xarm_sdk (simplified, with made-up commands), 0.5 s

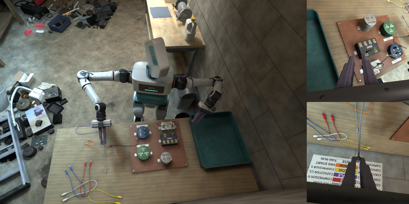R 588 -295 226, 79 17 -59, -20 98 0, 11. L 354 365 273, 44 -36 -82, -1 -92 40, 20. Base. Camera 912 36 1411, -52 -1 -86, -11 99 6
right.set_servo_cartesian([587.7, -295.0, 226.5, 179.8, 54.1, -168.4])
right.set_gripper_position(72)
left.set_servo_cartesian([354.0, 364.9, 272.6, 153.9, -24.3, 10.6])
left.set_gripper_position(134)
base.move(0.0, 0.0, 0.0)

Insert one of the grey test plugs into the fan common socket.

right.set_servo_cartesian([548.9, -308.2, 341.6, 179.8, 53.9, -168.3])
right.set_gripper_position(0)
left.set_servo_cartesian([354.1, 365.0, 272.6, 153.9, -24.3, 10.6])
